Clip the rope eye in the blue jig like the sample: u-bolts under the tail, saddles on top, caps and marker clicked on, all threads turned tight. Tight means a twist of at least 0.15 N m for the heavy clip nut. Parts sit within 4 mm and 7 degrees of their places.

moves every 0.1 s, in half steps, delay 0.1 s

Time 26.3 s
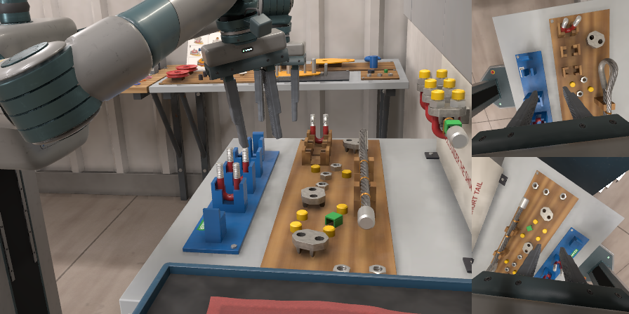C519 R512570472511599507402512482040e450529412 L524583556500600500598500480065e500524640

R620526590497534510500 L594498631
R620526590495532509500 L591496626
R616526589496530507500 L583498617e477510543
R605526580496526505500 L562504589e486506527
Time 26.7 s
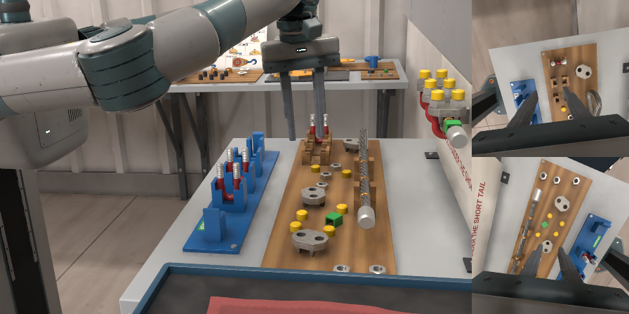C519 R533574487504600503400504502040e467527438 L541583579499600499598501480065e495527651

R594524572497522503500 L540512559
R583526560497518503500 L523514532
R567528547499514502500 L510512516
R552534537499510502500 L504508508
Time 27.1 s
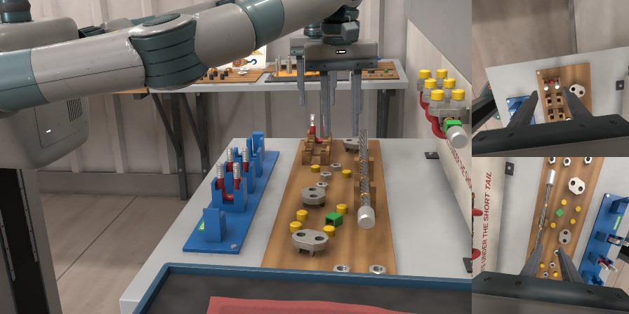C519 R550579500501600501401500515040e475527464 L549585589500600500598500480065e493528653

R544536531498508499500 L499506502
R537538528498508499500 L497504497
R528544520
R515546513
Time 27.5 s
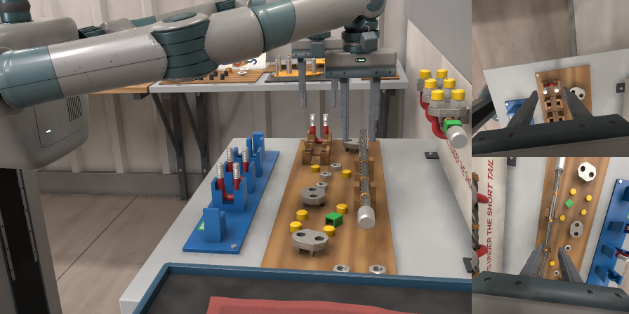C519 R558585506500600500402500520040e477529483 L549587590500600500598500480065e493528654

R506538502
R498522499
R494510498
hold
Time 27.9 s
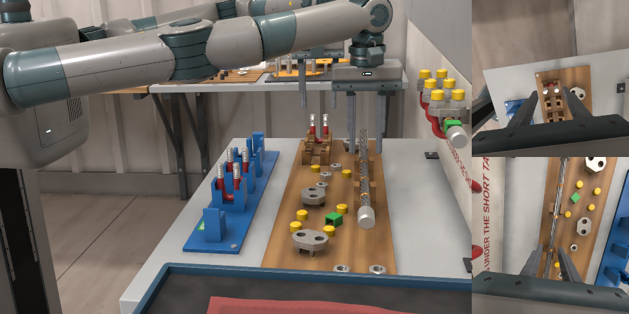C519 R561591507500600500402500521040e477532487 L549587590500600500598500480065e493528654

hold
hold
hold
hold
